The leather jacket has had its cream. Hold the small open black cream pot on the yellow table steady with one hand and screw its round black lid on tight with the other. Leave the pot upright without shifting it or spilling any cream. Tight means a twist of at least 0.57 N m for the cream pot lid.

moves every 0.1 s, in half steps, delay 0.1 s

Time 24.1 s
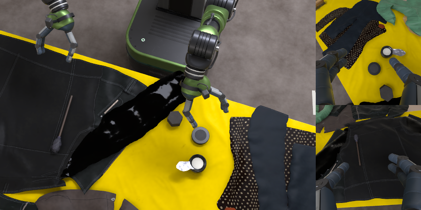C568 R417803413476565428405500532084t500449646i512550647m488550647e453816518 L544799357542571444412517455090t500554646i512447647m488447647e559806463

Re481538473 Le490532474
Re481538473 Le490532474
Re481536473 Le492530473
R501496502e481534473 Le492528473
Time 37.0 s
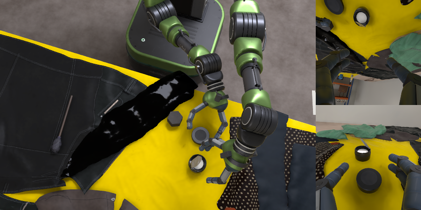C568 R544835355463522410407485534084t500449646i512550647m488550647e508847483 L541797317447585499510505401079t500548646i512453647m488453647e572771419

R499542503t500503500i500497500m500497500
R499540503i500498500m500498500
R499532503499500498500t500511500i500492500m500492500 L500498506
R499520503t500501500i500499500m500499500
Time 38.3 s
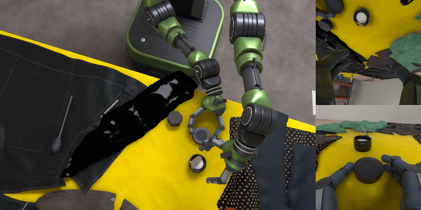C568 R544845355463523410407485534059t500461646i512536647m488539647e506849485 L541797317447585499510505401079t500548646i512453647m488453647e572770419

Rt500524494i500483496m500479496
Rt500521495
Ri500492499
Rt500513498i500498501m500478497
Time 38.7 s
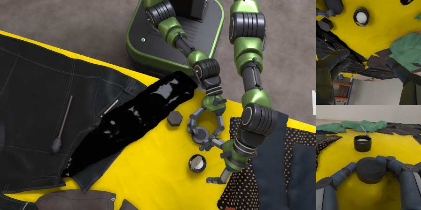C568 R544845355463523410407485534047t500467644i512521643m488542647e506849485 L541797317447585499510505401079t500548646i512453647m488453647e572770419

Rt500510498i500503501m500480497
Rt500507499i500505501m500482498
Rt500506499i500506501m500484498
R499494503t500505500i500505502m500485499
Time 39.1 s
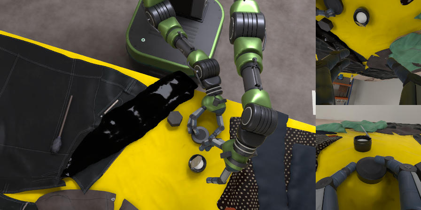C568 R544845355463523410407485534048t500467645i512521644m488542647e506849485 L541797317447585499510505401079t500548646i512453647m488453647e572770419

R498474501500498500500i500504501m500485498
R494450496500494500500t500507499i500501500m500482497
R485428482500480500500t500509499m500483498
R473416467500464500500t500510498
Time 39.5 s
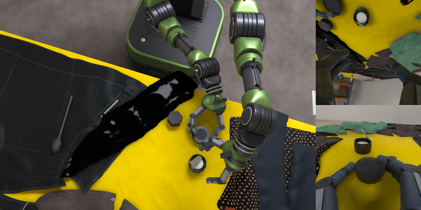C568 R544841355464523409407485533052t500464645i512526646m488540647e506849484 L541797317447585499510505401079t500548646i512453647m488453647e572770419

R460408451500456500500
R454410438499456498500
R446428422499458498500
R440452411500458500500
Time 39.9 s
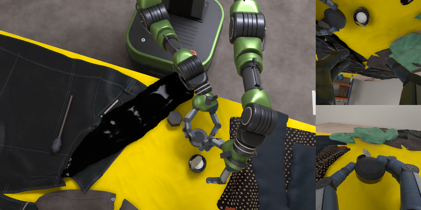C568 R538825345488523403401485508051t500465645i512525645m488540647e497841474 L541797317447585499510505401079t500548646i512453647m488453647e572770419

R437484410498460501500
R440510420497462499500
R457534448499468498500
R476540475499476498500
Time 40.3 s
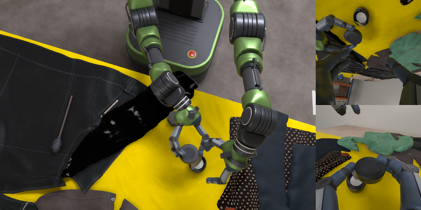C568 R529822331509523403402484488051t500465645i512525645m488540647e489830465 L541797317447585499510505401079t500548646i512453647m488453647e572770419

R492532496
R497516503500494500500
hold
hold
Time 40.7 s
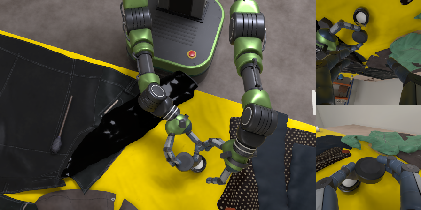C568 R526828328519522404404485477051t500465645i512525645m488540647e485826462 L541797317447585499510505401079t500548646i512453647m488453647e572770419

R499498503
R501498504
R510506505
R522514507
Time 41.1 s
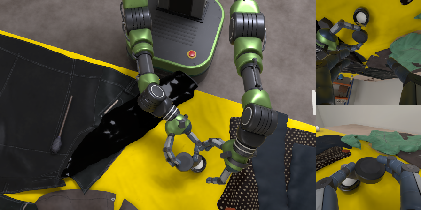C568 R527828328519523405404485477051t500465645i512525645m488540647e485826462 L541797317447585499510505401079t500548646i512453647m488453647e572770419

R531520508
R533520509t500511498i500499500m500485498
R536518510
R536514510
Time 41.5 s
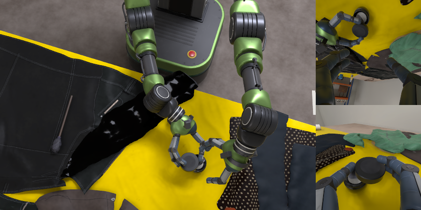C568 R532832328519523405404485477051t500465645i512525645m488540647e487826462 L541797317447585499510505401079t500548646i512453647m488453647e572770419

R537510508
R535504508500498500500
R524500508
hold
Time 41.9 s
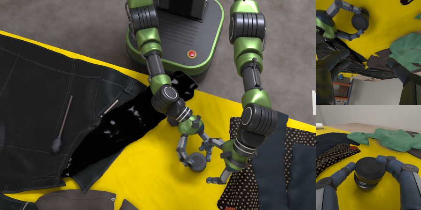C568 R539834329520523405404485476050t500465645i512525645m488541647e491826463 L541797317447585499510505401079t500548646i512453647m488453647e572770419

hold
hold
R499498503
hold
R499498503
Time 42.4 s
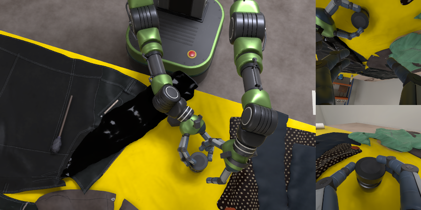C568 R539834330520523405404485476050t500465645i512525645m488541647e491826463 L541797317447585499510505401079t500548646i512453647m488453647e572770419

R499502503
R499506503
R498508505
R498508505
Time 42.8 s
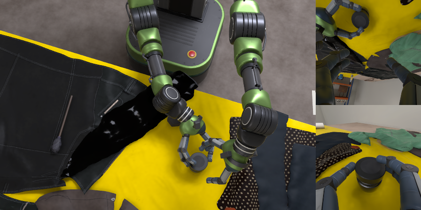C568 R539835329520523405404485476050t500465645i512525645m488541647e491826463 L541797317447585499510505401079t500548646i512453647m488453647e572770419

R498508505
R499508503500502500500
R499508503
R499508503
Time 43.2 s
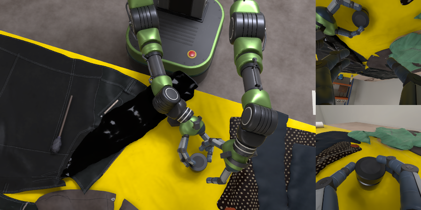C568 R539837329519523405404485477050t500465645i512525645m488541647e491826463 L541797317447585499510505401079t500548646i512453647m488453647e572770419

R500506504
R500506504
hold
R500502504500500500500
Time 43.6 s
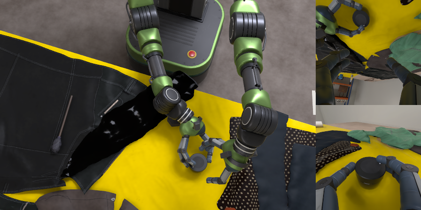C568 R539838329519522404404485477050t500465645i512525645m488541647e491826463 L541797317447585499510505401079t500548646i512453647m488453647e572770419

R499498503
hold
hold
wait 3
R498498505 L497516514500500496500
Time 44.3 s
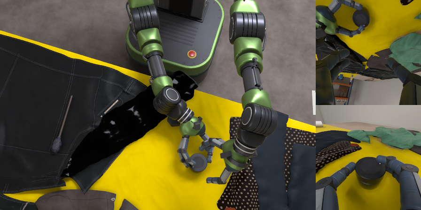C568 R539838329519523405404485477050t500465645i512525645m488541647e491826463 L541797317447585499510505401079t500548646i512453647m488453647e572770419

L494536524501500491500
L491574540501500487500
L489600551502500482500
L488624554503500480500
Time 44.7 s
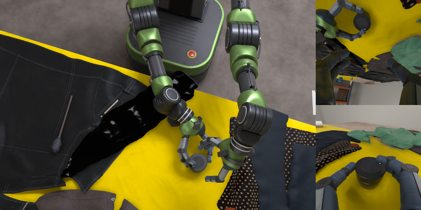C568 R539838329519523405404485477050t500465645i512525645m488541647e491826463 L540803320451587499511505401079t500548646i512453647m488453647e571787418

L489638547503502480500
L493644533503502486500
L496640518
L498616507501500497500
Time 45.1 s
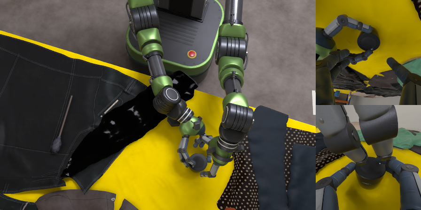C568 R539838330519523405404485477050t500465645i512525645m488541647e491826463 L539826328461592500511505401079t500548646i512453647m488453647e567813422

L499586503i500501500m500501500
L499552503t500491500i500510500m500510500
Lt500490500i500512500m500512500
L499506503t500489500i500512500m500512500
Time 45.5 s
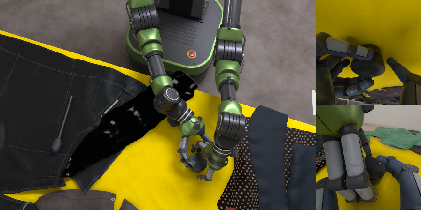C568 R539838330519523405404485477050t500465645i512525645m488541647e491826463 L539844328462592501511506401071t500545646i512457647m488457647e567824425

Lt500489500i500510500m500510500
Lt500495500i500505500m500505500
Lt500500499i500505500m500500499
Lt500494498i500505499m500505499
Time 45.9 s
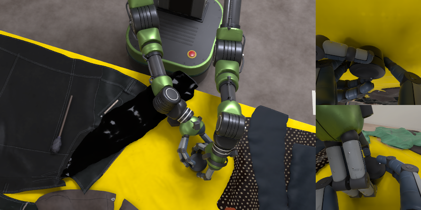C568 R539838330519523405404485477050t500465645i512525645m488541647e491826463 L539844328462592501511505401056t500538646i512465647m488465647e567824425

Lt500484497i500511498m500512498
Lt500475494i500517496m500519496
Li500518496m500519496
Lt500476493i500519496m500520495
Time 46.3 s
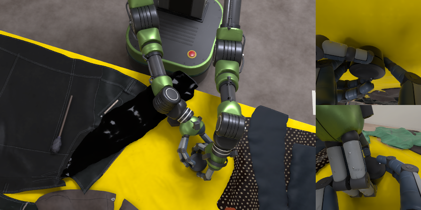C568 R539838330519523405404485477050t500465645i512525645m488541647e491826463 L539845328462592501511506401053t500536645i512466646m488466646e567823425

Lt500477494m500520496
hold
hold
R501500502500514500500
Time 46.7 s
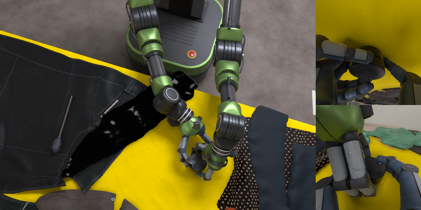C568 R539838330519523405404485477050t500465645i512525645m488541647e491826463 L539845328462592501511506401052t500535645i512466646m488466646e567823425

R503500501500528500500
R503500503500536500500
R503500501500540500500
R503500501500540500500
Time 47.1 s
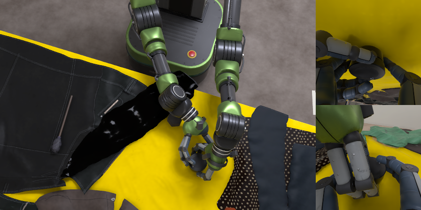C568 R539838330505523403402484492050t500465645i512525645m488541647e496829466 L539845328462592501511506401052t500535645i512466646m488466647e567823425

R503500501500542500500
R502500499500542500500
R504500499499540498500t500507499i500501500m500489499
R504502500497526499500t500502500m500496500
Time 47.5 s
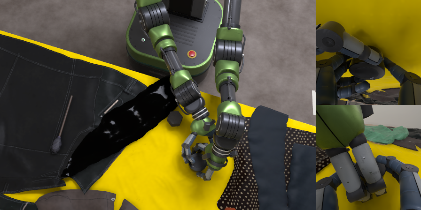C568 R540838329481523405403484516050t500465645i512525645m488541647e503824466 L539845328462592501511506401052t500535645i512466646m488466647e567823425

R506504500t500499500m500501500
Rt500497500i500502500m500501500
R501504502500498500500t500496500i500503500m500502500
R498500505500484500500t500495500i500505500m500503500
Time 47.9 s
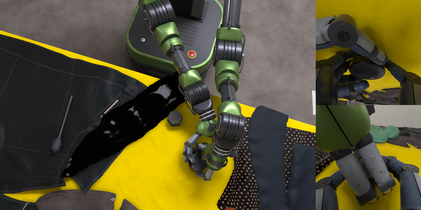C568 R540839329473522406404485524053t500465645i512526645m488544647e505821465 L539845328462592501511506401052t500535645i512466646m488466647e567823425

R496500506500468500500t500493500i500515501m500506500
R492498507500448500500i500514501
R492494507500434500500i500512501m500502500
R490490508497428499500t500498501m500497500
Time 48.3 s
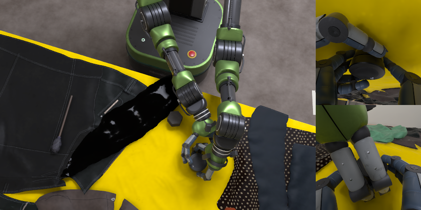C568 R540840329488523404402484508068t500458645i512537646m488549647e500827466 L539845328462592501511506401052t500535645i512466646m488466647e567824425

R492488507497432497500t500502501i500498501m500499500
R493490505497452497500t500505500i500495500m500492499
R495492504t500509500m500489500
Rt500505500i500495500m500488500
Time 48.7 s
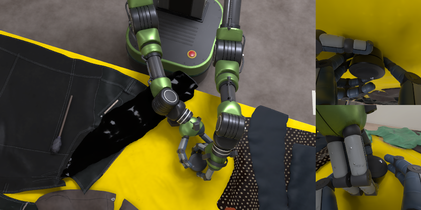C568 R540839330525523406406485471068t500458646i512540647m488547647e490824462 L539845328462592501511506401052t500535645i512466646m488466647e567824425

Rt500505500i500495500m500501500
Rt500501500i500499500m500499500
Rt500508498i500495499m500493499
R501498504500514500500t500517496i500489498m500485499
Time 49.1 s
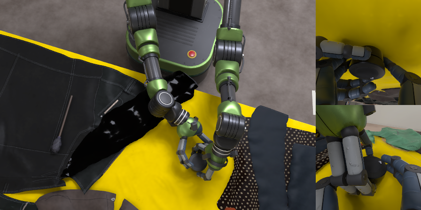C568 R540839330529522407407485467058t500464645i512535647m488544647e489822461 L539845328462592501511506401052t500535645i512466646m488466647e567824425

R503500503500532500500t500522494i500484497m500480498
R507502502501554502500t500519495i500488497
R506502500500568500500i500492498m500478497
R504500499500570500500t500513497i500498500m500480497
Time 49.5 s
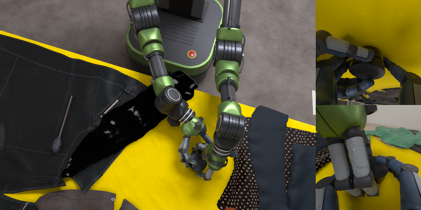C568 R540839329509523403402484488046t500470644i512521644m488545647e496828465 L539845328462592501511506401052t500535645i512466646m488466647e567823425

R502500499499562498500t500510499i500502502m500482498
R502498499497546499500t500505500i500502501m500490500
R501496502497526499500t500501499i500500499m500499500
Rt500500499i500500499m500502500
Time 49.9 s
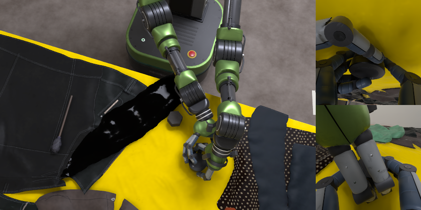C568 R540839329478523405403485519047t500469645i512521645m488544647e504823466 L539845328462592501511506401052t500535645i512466646m488466647e567823425

Rt500498499i500502499m500503500
R497498503500494500500t500497500i500504500m500504500
R496498506500478500500t500491501i500512501m500507500
R492500507500460500500t500490501i500518502m500505499
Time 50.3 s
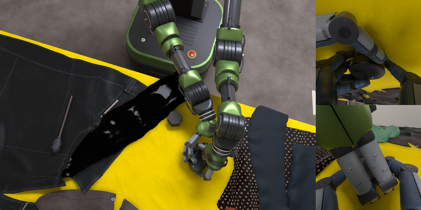C568 R541839329474522406404485523051t500466644i512522643m488547647e505822466 L539845328462592501511506401052t500535645i512466646m488466647e567823425

R490498508500442500500t500492501i500517502m500501499
R492494507500430500500i500512502m500497500
R492490507497430499500m500495500
R494488507497440497500t500505500i500495501m500495500
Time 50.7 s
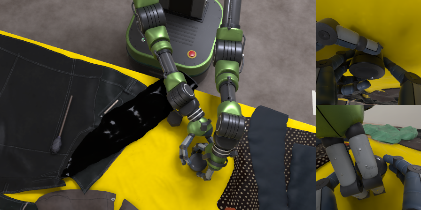C568 R540840329508524403402484488072t500457645i512541646m488550647e493827464 L539845328462592501511506401052t500535645i512466646m488466647e567824425

R496490506497460497500i500495500m500488500
Rt500505500i500495500m500488500
Rt500505500i500495500m500488500
Rt500505500m500501500
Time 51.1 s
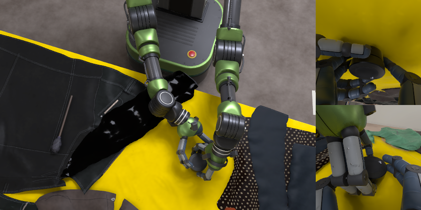C568 R539839330529522407407485467061t500462645i512537646m488542647e489822461 L539845328462592501511506401052t500535645i512466646m488466647e567824425

Rt500502500i500498500m500498500
R501498504500506500500t500509499i500494499m500492499
R503500503500522500500t500517496i500488497m500483498
R505502502503542501500t500521494i500485496m500480497
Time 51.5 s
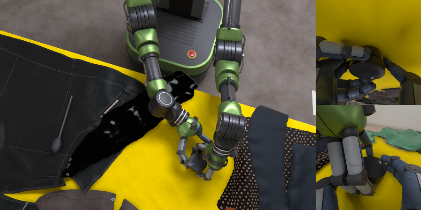C568 R540839330528522406406485469054t500466645i512532646m488543647e490824462 L539845328462592501511506401052t500535645i512466646m488466647e567824425

R507502502503560501500t500517495i500490497
R506502500500570500500t500516496i500493499m500479497
R504500499497568499500t500512498i500499501m500481498
R504500499497558499500t500508499i500503502m500483499
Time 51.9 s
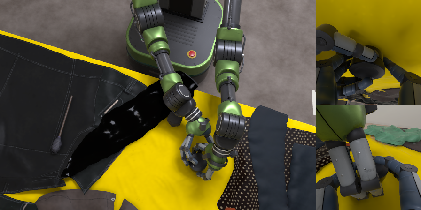C568 R540839329494523403401484503045t500469644i512519643m488544647e500827466 L539845328462592501511506401052t500535645i512466646m488466647e567823425

R503498501497538499500t500506500i500505502m500485499
Rt500505500i500506501m500487499
R499498503500508500500t500504500i500505501m500487499
Rm500488499
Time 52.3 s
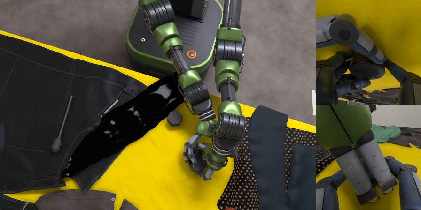C568 R541839329474522406404485523048t500468645i512523645m488544647e505822466 L539845328462592501511506401052t500535645i512466646m488466647e567823425

Rm500486499
Rt500506499i500500501
Ri500499500m500488499 Lm500520495
Rt500502500i500499500m500495500
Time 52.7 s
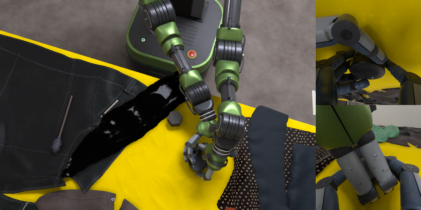C568 R541839329473522406404485524050t500468645i512526646m488544647e505821465 L539845328462592501511506401052t500535645i512466646m488466647e567823425

R500498504t500499500i500501500m500501500
Rt500498500i500503500m500502500
R500498504500498500500t500497500i500504500m500503500
R495498504500486500500t500496500i500505500m500504500
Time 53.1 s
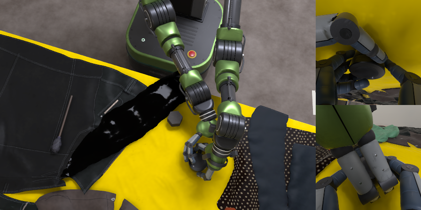C568 R541839329473522406404485524053t500466645i512527646m488546647e505821465 L539845328462592501511506401052t500535645i512466646m488466646e567823425

R494498507500470500500t500491500i500514500m500507500
R490498508500452500500m500505500
R490496508499436498500t500493501i500511501m500501500
R492494507497430499500m500496500
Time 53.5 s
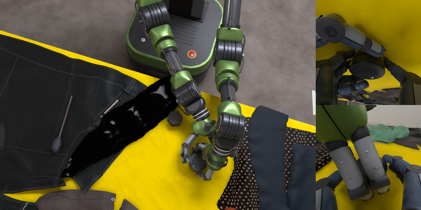C568 R540840329496524403401484500071t500457645i512540646m488552647e498828466 L539845328462592501511506401052t500535645i512466646m488466646e567824425

R491490505497432497500m500494500
R493490505497448497500t500510500i500490500m500493500
R493490505497470499500t500512500i500489500m500489500
R498494505m500488500
